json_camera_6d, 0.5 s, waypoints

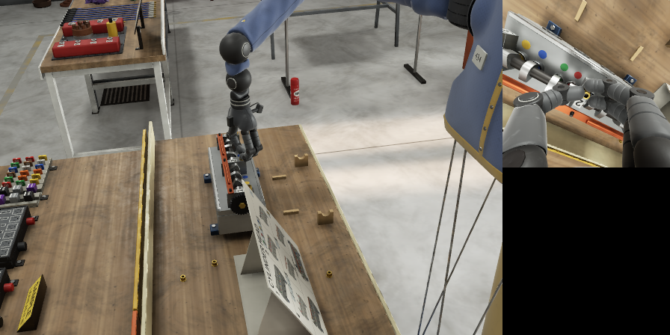R -24 -39 1794, 5 85 53, 59 40 -70, 1, tips 0 -14 159, 15 6 157, -15 14 160. Base. Camera 1081, -5 -85 -52
{"arm": {"position": [-0.024, -0.039, 1.794], "rotation": [0.804, -0.351, 0.480, 0.592, 0.403, -0.698], "gripper": 0.001, "thumb": [0.000, -0.014, 0.159], "index": [0.015, 0.006, 0.157], "middle": [-0.015, 0.014, 0.160]}, "base": [0.000, 0.000, 0.000]}

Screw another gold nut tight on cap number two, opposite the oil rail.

{"arm": {"position": [-0.023, -0.033, 1.787], "rotation": [0.950, 0.123, -0.287, -0.308, 0.516, -0.799], "gripper": 0.000, "thumb": [0.000, -0.007, 0.155], "index": [0.015, 0.006, 0.157], "middle": [-0.015, 0.006, 0.157]}, "base": [0.000, 0.000, 0.000]}
